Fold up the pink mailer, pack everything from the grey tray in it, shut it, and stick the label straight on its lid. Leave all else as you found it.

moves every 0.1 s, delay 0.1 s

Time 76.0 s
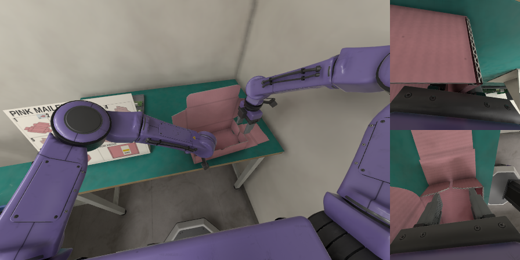C552 R555631352500600500532500405056e580526289 L489653337474584548406489468031e437560292 E491552

R511485493
hold
L500501501
hold
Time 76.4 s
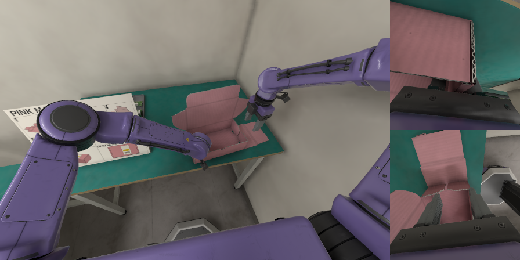C552 R560623349500600500532500405056e584523283 L490653337483585550405500468031e432560292 E491552

hold
hold
R500500499 L499500499
R500499499 L499500498
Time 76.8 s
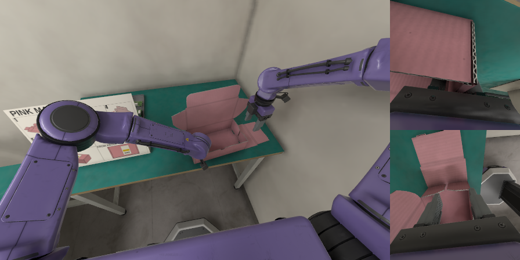C552 R560624349500600500532500405056e584523283 L490653337483585550405500468031e431560292 E491552

R500499498
hold
hold
hold
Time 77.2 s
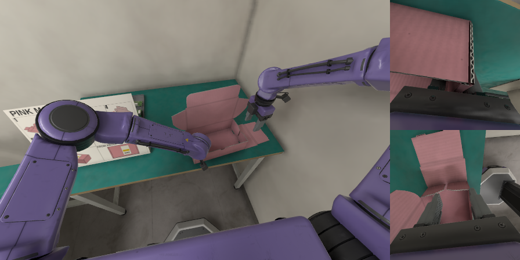C552 R560623348500600500532500405056e584522282 L490653337483585550405500468031e431560292 E491552

hold
R496496500500513500464 L501503500500500500469
R493492499500525500500 L501504500
R489488499500536500500 L501504499
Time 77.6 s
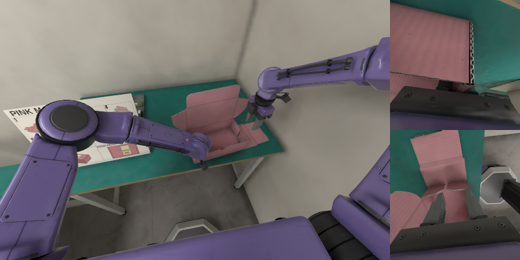C552 R560623348500600500530500405041e584522282 L490653337483585550405500468014e431560292 E491552

R489488499500539500500 L500504500
R489488499500539500500 L497504505500503500500
R490488499500539500500 L494504512500506500500
R489487499500539500500 L490505519500509500500
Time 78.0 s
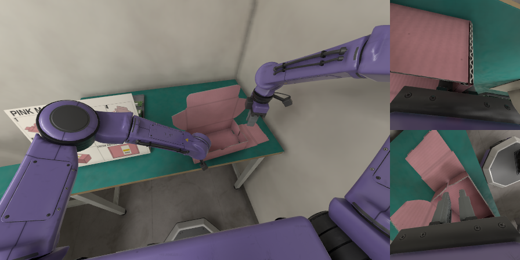C552 R556618348500600500481500402020e575518281 L490653337484585550405500470013e431560292 E491552

R489488500499539500500 L487505524500511500500e481508500
R488488501499539500500 L484505526500512501500e478508499
R489488500499538500500 L483505529500513501500e478510499
R489488500500539500500 L483505532500514500500e478509498
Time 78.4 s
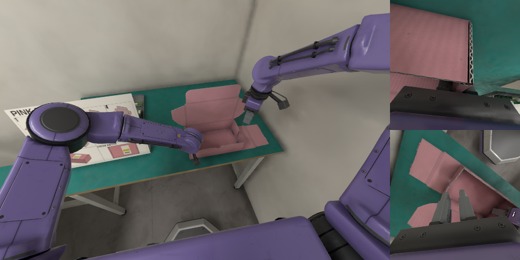C552 R552614347500600500439500421020e566514279 L486653345491585552402500483013e426561292 E491552

R489488500500539500500 L483505534500515500500e479511498
R489488500500539500500 L483505535500516500500e481512498
R489488501500538500500 L483505537500517500500e482514498
R489488501499538500500 L484505536500517500500e485513498
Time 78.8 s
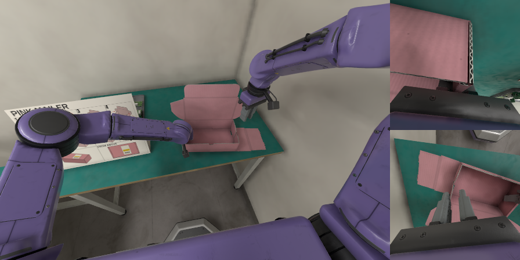C552 R549610347500600500413500451020e557512276 L482653354499585553400500498013e418564292 E491552

R489488500499539500500 L485505536500516500500e489514499
R489489500499539500500 L488505534500515500500e492514499
R489489500500537500500 L489505531500514500500
R493492501500526500500 L491505529500513500500
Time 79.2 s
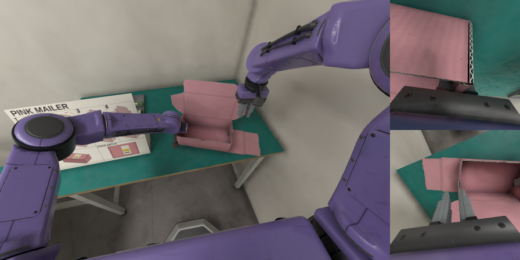C552 R545605346500600500400500501020e548511273 L477653366511585552402501520013e414567291 E491552

L492505525500512500500
L493505523500511500500
L494505520500509500500
L496505515500506500500
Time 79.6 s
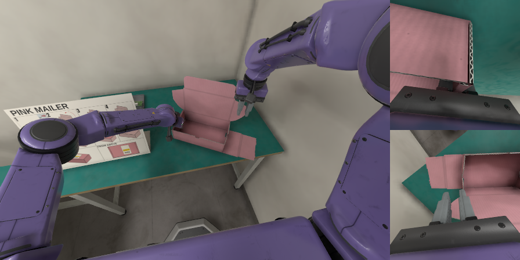C552 R544603346500600500402500518020e544511272 L475653374518585550406501534013e413571291 E491552

hold
R499501501
hold
hold
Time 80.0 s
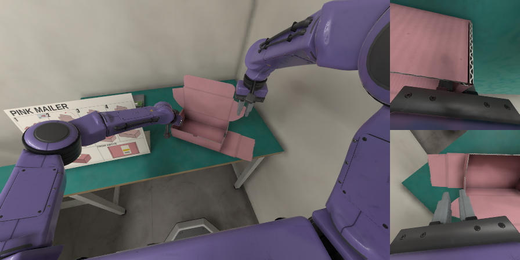C552 R544603346500600500402500518020e544511272 L474653377520585549407501538013e413574291 E491552

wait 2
R500501502
R500501503
hold
R500501502
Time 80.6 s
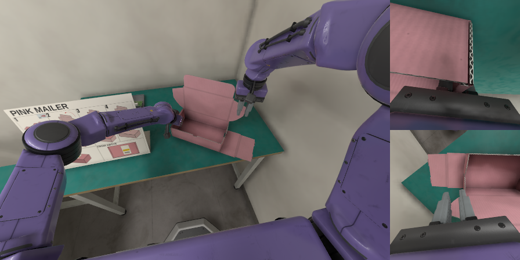C552 R544603347500600500402500517020e544511272 L474653377521585549407501538013e413574291 E491552

hold
hold
L499503500500500501517
L499498500
L500482500
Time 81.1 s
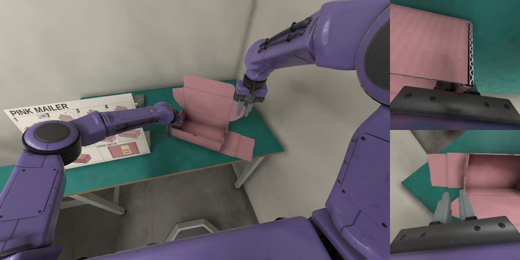C552 R544604347500600500402500517020e544511272 L474653377520585549407500538030e413573291 E491552

L501463501e494482497
L501448500e492477496
L499444497499499500500e491474494
L494449485498498500500e483471489
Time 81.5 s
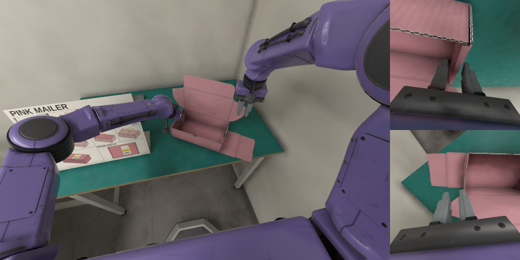C552 R544604347500600500402500517020e544511272 L474642377520585550407500538030e412569290 E491552

L486454472498496500500
L479462458497495501500
L474467450497495501500
L472471445496494501500e463470467
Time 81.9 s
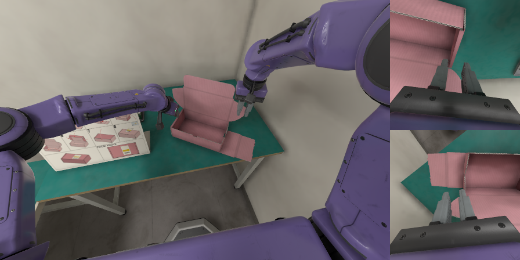C552 R544604346500600500402500517020e544511272 L470626367517586549406500533030e404558284 E491552

L472472444496494501500e463475464
L472473444495494501500e465478462
L472472445495494501500e468480460
L472472445495494501500e470482458
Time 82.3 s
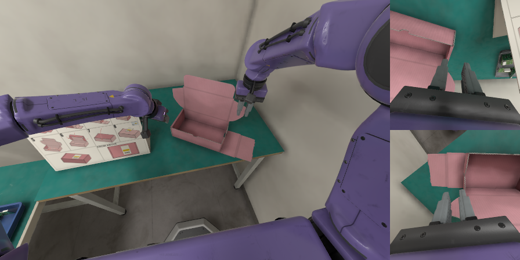C552 R544604347500600500402500517020e544511272 L460616348514587546404500527030e392548273 E491552

L472472444496494502500e471486456
L472473444496494502500e472489454
L473474447496494502500e474494455
L481482462496496501500
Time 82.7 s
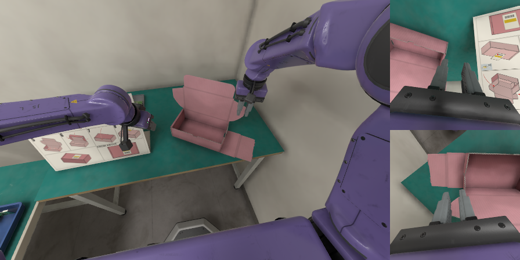C552 R544604347500600500402500517020e544511272 L451607330509589544402500520030e381543258 E491552

hold
hold
L500501500
hold
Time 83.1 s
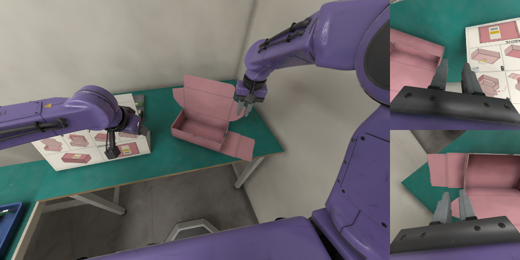C552 R544604347500600500402500517020e544511272 L447603323508590542402500518030e377543250 E491552

L500499499
R499495499e501496500 L500495499e500495500
R500489500e501489500 L500489500e500488500
R500480500e501480500 L500480500e500480500
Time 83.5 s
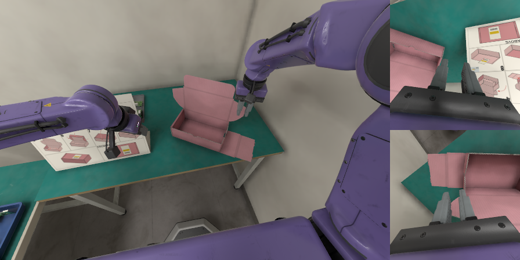C552 R544604347500600500402500517020e544511272 L447603323508591541402500518030e377543250 E491552

R501472500e501474499 L500472500e500474499
R500467500e501472498 L500467499e500471498
R500469500e500473498 L500469500e500472499
R499472500e500474499 L500472500e500473500
